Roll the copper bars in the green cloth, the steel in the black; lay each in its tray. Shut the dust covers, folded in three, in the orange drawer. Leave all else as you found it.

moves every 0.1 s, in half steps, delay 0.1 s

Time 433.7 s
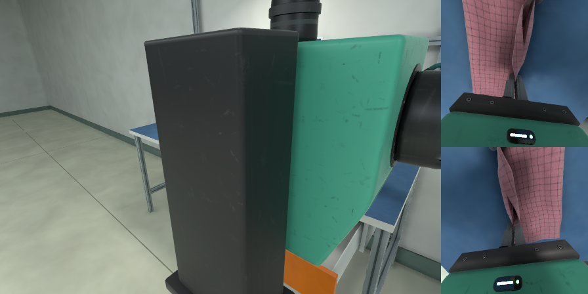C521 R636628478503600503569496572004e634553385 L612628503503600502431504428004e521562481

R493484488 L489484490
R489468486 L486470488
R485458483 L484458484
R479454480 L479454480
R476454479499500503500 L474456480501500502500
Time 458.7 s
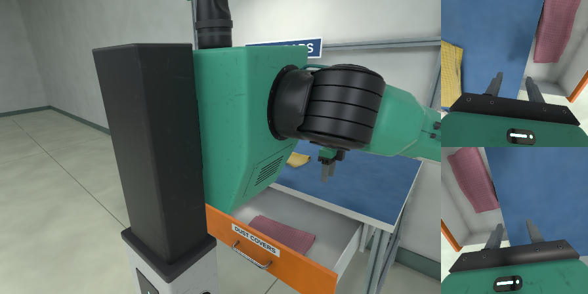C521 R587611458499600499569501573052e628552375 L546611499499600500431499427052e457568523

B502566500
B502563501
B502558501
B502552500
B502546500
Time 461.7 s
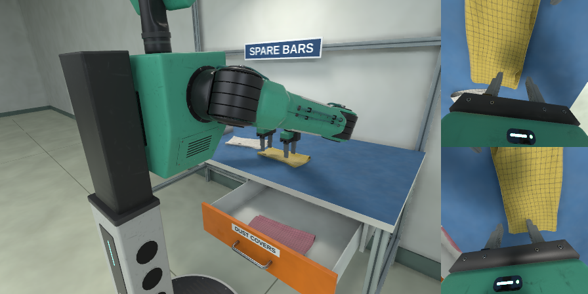C521 R578620528502600502573497569052e584552434 L555619555502600502427503432052e460562547

R501518502 L502516503
hold
hold
hold
R496502498 L496504498
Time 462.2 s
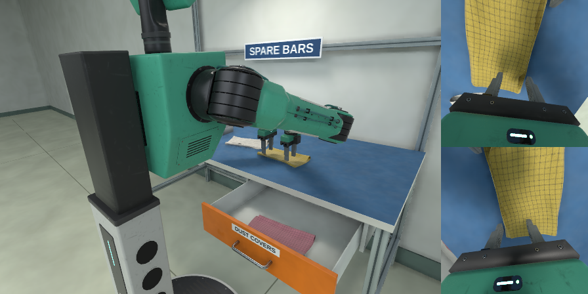C521 R578622528503600502573496569052e583553434 L555621555503600502427503432052e461563546

R494508494500500500503 L495508496500500500503
R494510494 L497510495
R497512495501500502495 L498510497502500499496
R498512497 L498512497
R499512498 L497512499
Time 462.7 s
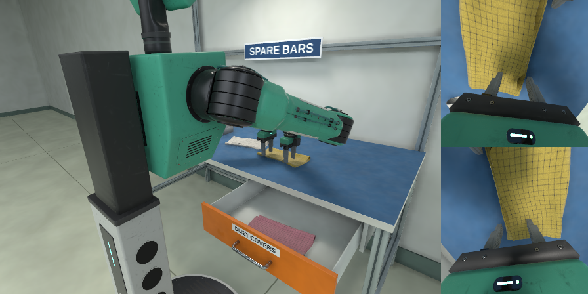C521 R577625527502600503573497569050e583555434 L555625555503600503427504432050e460565545

R497512499 L499512498
R497510499 L499510498
R499504498 L499504498
R499500498 L497500499
hold
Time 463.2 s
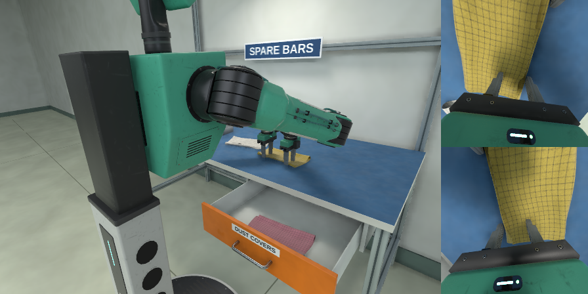C521 R577628527502600503573497569050e582556434 L555627555503600503427504432050e461566544

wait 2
R499500498 L499498498
R499502498 L499502498
R499506498 L499504498
R497506499 L497506499
R497508499 L497508499
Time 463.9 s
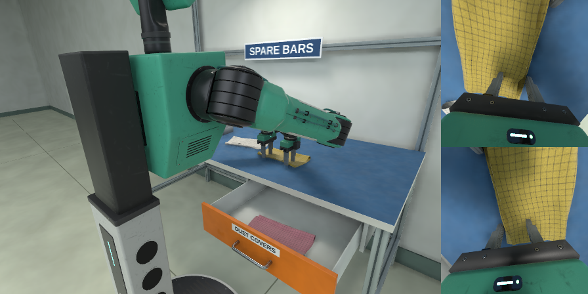C521 R577629528502600503573496569050e582556434 L555628555503600503427504432050e461566544

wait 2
R499506498
L500508500
R500506500 L501506502
R504506502498500501495 L502506503498498501495
R504506502 L502506503
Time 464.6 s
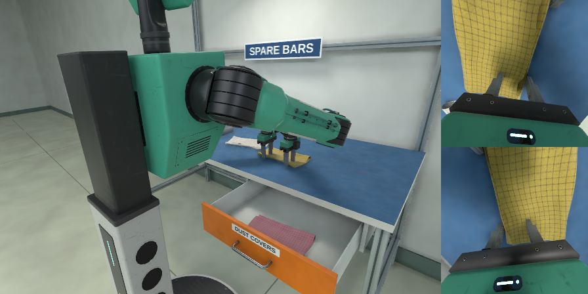C521 R578629528503600503573496569048e582556435 L555628555503600503427505432050e461566544

R503506501500500500495 L501506502499500503495
R503506501 L502506503
R503506501498500501496 L502506503498500501495
R504506502 L502506503
R503506501498500501495 L501506502500500500495
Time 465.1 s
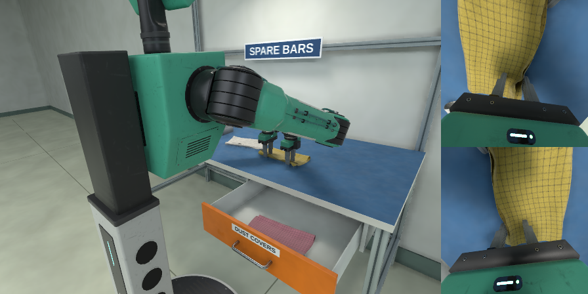C521 R579629529503600503573496569035e581556436 L557628556503600503428504431035e463565543

R504506500 L502506503
R504506500498500501495 L501506502499500503495
R505506501 L502506503
R504508500500500500495 L502506503500500500495
R503506501 L502506503500500500500
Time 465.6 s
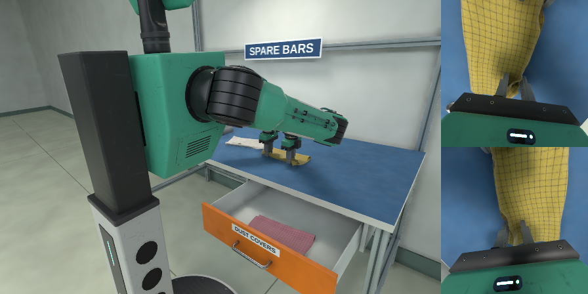C521 R580628530503600503573496569021e581556437 L558628557503600503428504431021e464564543

R503506501498500501494 L499506503498500501495
R505506501 L502506503
R504506500500500500495 L502506503500500500495
R504506500 L502506503
R503506501500502500497 L501508502501500502496
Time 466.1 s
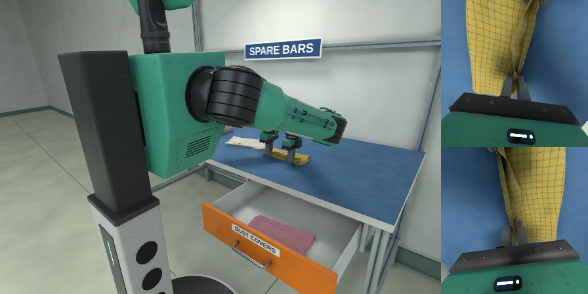C521 R581628531502600503572496569012e580556437 L559628558503600502428504431012e465564542

hold
R501506497499500498497 L498506501500500500500
R501506497
hold
hold
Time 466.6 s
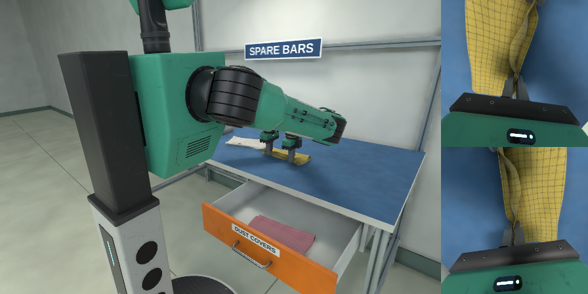C521 R581628531503600503573496568004e580556438 L559628558503600503427504431008e466564542

L497508499
hold
L497506499
hold
hold
L497508499
hold
hold
L497506499
R501508497
hold
R501506497 L497508499
hold
hold
hold
L497506499
hold
hold
L497508499
hold
L497506499
hold
hold
L497508499
hold
hold
hold
L497506499
hold
L497508499
hold
hold
hold
L497506499
hold
L497508499
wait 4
L497506499
hold
L497508499
hold
hold
hold
L497506499
hold
hold
hold
R499496494 L494496497
R494484490 L491484492
R490468487 L489470488500500500495
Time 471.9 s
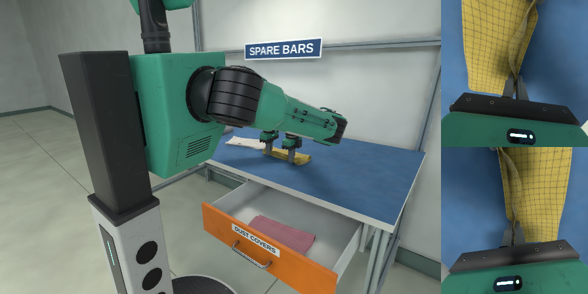C521 R581627530503600503573496568004e581555437 L558626558503600503427504431006e464564543

R485456486 L485458486
R484454481 L484454481
R486456476 L486456476
R491460468 L489460469
R492466463499500503500 L491466461
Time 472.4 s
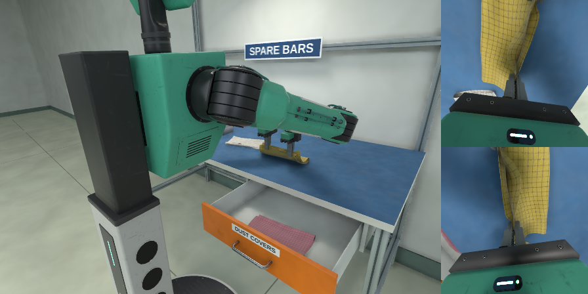C521 R577616525503600503573496568004e586552430 L555615552503600503428504431003e460563547

R494474455499498503500 L493472453
R497480451498496501500 L496480449499498503500
R499484450 L498486448
R501486451498498501500e519488461 L499488447498498501500
R500486449 L499488447498498501500
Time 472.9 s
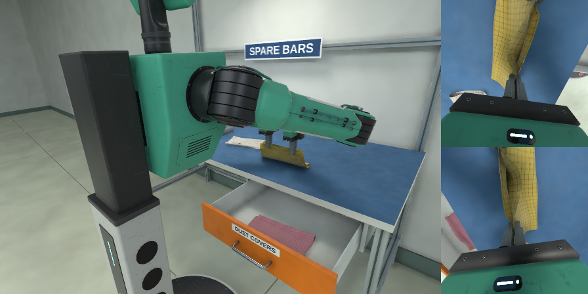C521 R577611512502600502571497570004e593549418 L555610538502600502429503430003e461564545

R502486448498498501500 L498486445498498501500
R502488448 L498488445498498501500
R500488449498498501500 L499488447
R500488449 L499488450498498501500
R500488449497498502500 L499488450
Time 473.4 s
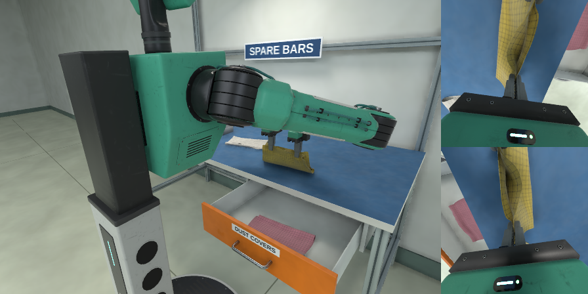C521 R579607498501600501570498571004e597548405 L555607524501600501430501429003e464566542

R500488452 L499488450
R498488453 L499488450498498501500
R497488451499498503500 L497488451
R499490450 L496490449499498503500e517500485
R496492449 L492492447e517500485
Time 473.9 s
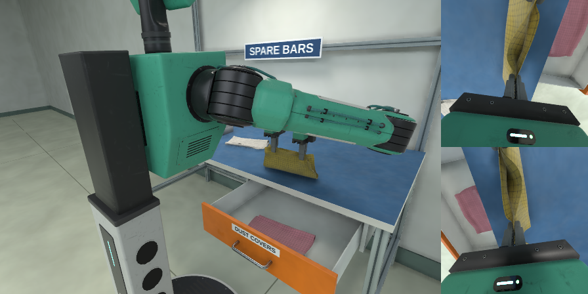C521 R579605484499600500569500572004e600546392 L555604510500600500431500428003e469567538

R492494447 L492494447e514504485
R490496448 L490496448e511498491
R489498449 L487498450e511488498
R485500451 L485500451e510492497
R485502451 L485500451e510502490
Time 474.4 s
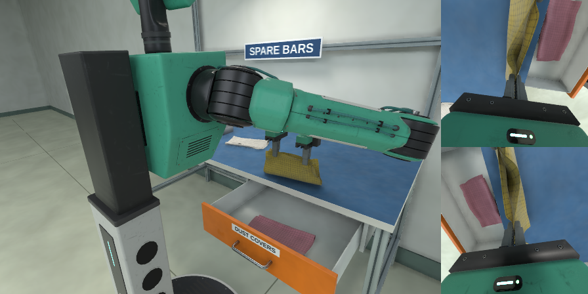C521 R577604469499600500569500572004e600544379 L553604495500600500431500428003e472566536

R485502451 L487502450e511498491
R487500450 L487502450e514486496
R487502450 L485500451e514492492
R484502449 L484502449
R484506449 L484506449
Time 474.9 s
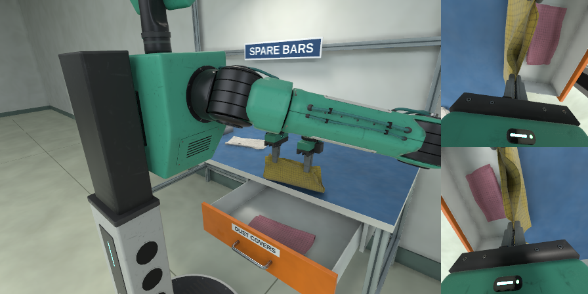C521 R574605455499600500569501572004e599543366 L550605481500600500431500428003e475565533

R486510452 L484510452
R487520457 L485520458
R486532464 L486532464
R490540476 L488540475
R491544484 L492544486
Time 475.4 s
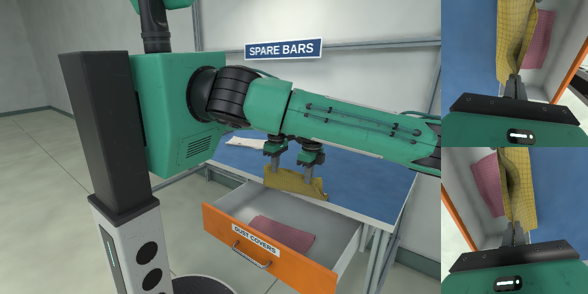C521 R571613445499600500569501572004e596543356 L547612470499600500431499428003e476571528

R492548491 L493550492
R493550495499498498500 L493550495
R493546495 L494546497
R494540497e500510507 L494542497
R495532496 L494532497
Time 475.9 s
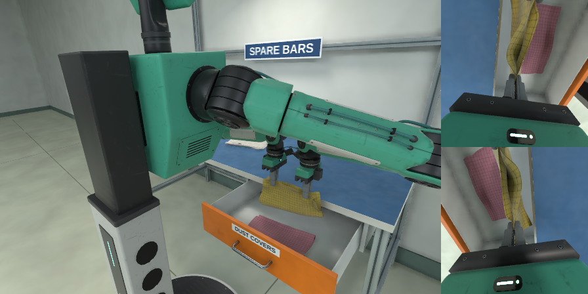C521 R570626443499600499569501573004e595547357 L546626469499600500431499428003e473576525

R496524498 L494524497
R496512498 L496514498
R497502499 L498502501
hold
hold
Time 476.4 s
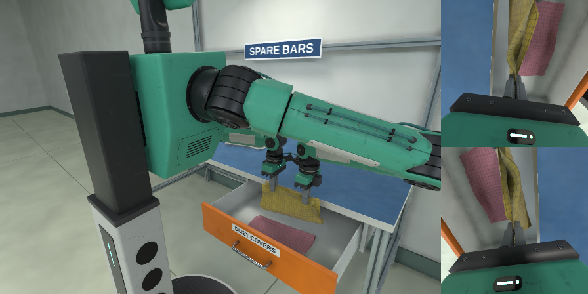C521 R570630442499600500569501573004e595548357 L546629468499600500431499428003e472578525

hold
hold
hold
R497496502 L497498502
hold
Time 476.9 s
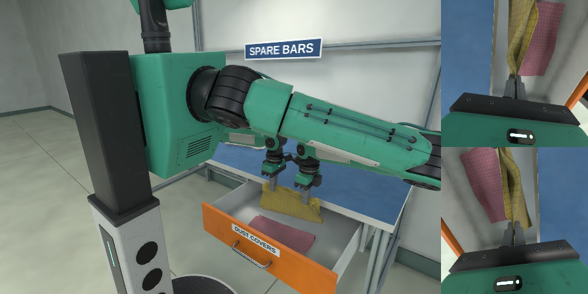C521 R570630443499600500569501573004e595549357 L546629468499600500431499428003e472578525

hold
hold
hold
L497498499
hold
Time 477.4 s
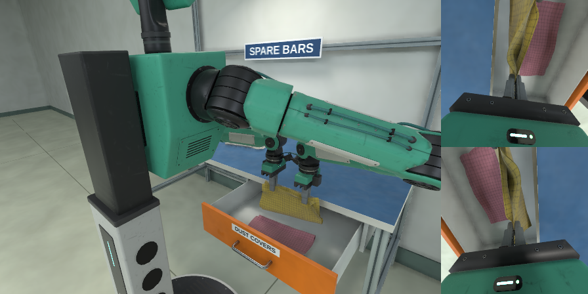C521 R569629443499600500569501573004e595549357 L546629469499600500431499428003e472578525

hold
hold
hold
hold
hold
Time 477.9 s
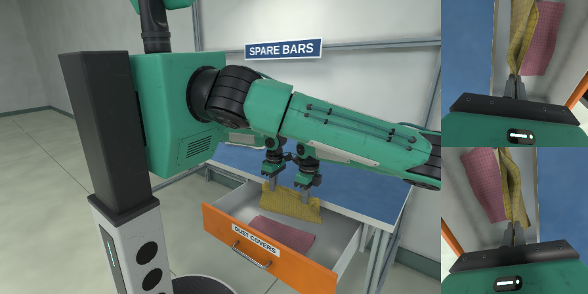C521 R569629443499600500569501573004e595549357 L546629469499600500431499428003e472578525

R497506499 L498504501
R498514501 L498512501
R498518501 L498518501
R498522501 L500522500
R498526501 L499524498
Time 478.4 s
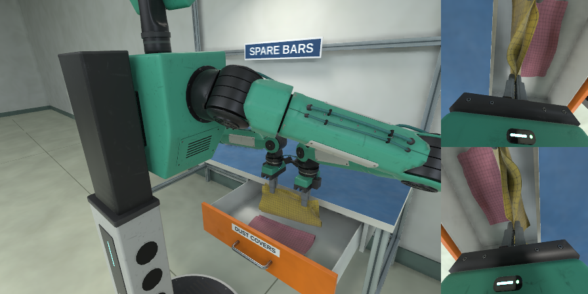C521 R569634443499600499569501573004e595551358 L546633469499600500431499428003e472579524

R498528501502502499500 L497526499
R497528499 L497528499501500497500
R495526496 L496526498
R489524493 L489524493
R484522488499500498500 L485522486
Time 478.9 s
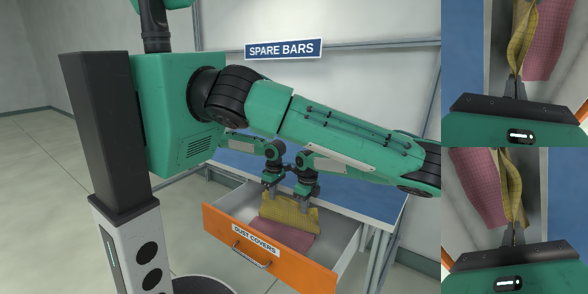C521 R569642442499600500569500572004e594554358 L545641468500600500431500428003e470582522

R482518485 L481518483
R480514482 L481514483
R481514479 L480514482
R480514482 L480514482
R481516483 L480516482
